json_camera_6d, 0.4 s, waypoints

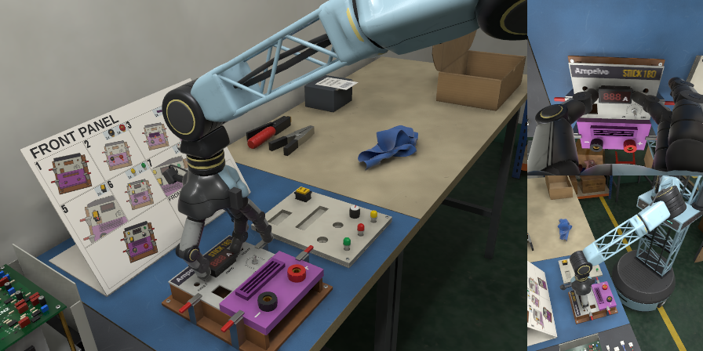R -78 140 893, 7 87 48, 62 -41 66, 58, tips 0 -41 176, 30 97 176, 0 40 178, -30 97 176. Camera 621, -7 -87 -48
{"arm": {"position": [-0.078, 0.140, 0.893], "rotation": [-0.778, -0.253, 0.576, 0.625, -0.413, 0.663], "gripper": 0.058, "thumb": [0.000, -0.041, 0.176], "index": [0.030, 0.097, 0.176], "middle": [0.000, 0.040, 0.178], "ring": [-0.030, 0.097, 0.176]}}

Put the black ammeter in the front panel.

{"arm": {"position": [-0.078, 0.137, 0.891], "rotation": [-0.778, -0.253, 0.576, 0.625, -0.413, 0.663], "gripper": 0.069, "thumb": [0.000, -0.049, 0.176], "index": [0.030, 0.111, 0.168], "middle": [0.000, 0.046, 0.178], "ring": [-0.030, 0.111, 0.168]}}
